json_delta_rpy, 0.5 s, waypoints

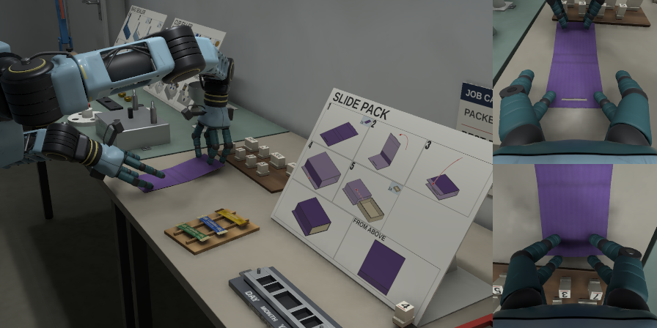R 571 -245 812, -12 6 -99, 42 91 0, 39, tips 19 -28 131, 19 28 131, -19 28 131, -19 -28 131. L 400 -167 809, 78 -35 -53, -41 -91 0, 112, tips 19 66 131, 19 -66 131, -19 -39 132, -19 39 131. Base. Camera -555 -1027 1337, 80 48 -37, 51 -86 0

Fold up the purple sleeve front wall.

{"right": {"position": {"x": -30.6, "y": 13.6, "z": 51.4}, "rotation": {"roll": 0.1, "pitch": 0.4, "yaw": 0.0}, "grip": 0.36, "thumb": {"thumb_x": 0.0, "thumb_y": -0.2, "thumb_z": 0.0}, "index": {"index_x": 0.0, "index_y": 0.5, "index_z": 0.4}, "middle": {"middle_x": 0.0, "middle_y": 2.7, "middle_z": 1.1}, "ring": {"ring_x": 0.0, "ring_y": -0.1, "ring_z": 0.5}}, "left": {"position": {"x": 3.3, "y": -0.5, "z": -8.6}, "rotation": {"roll": 0.2, "pitch": 0.2, "yaw": 0.1}, "middle": {"middle_x": 0.0, "middle_y": 2.0, "middle_z": 0.1}, "ring": {"ring_x": 0.0, "ring_y": 0.9, "ring_z": 0.6}}}
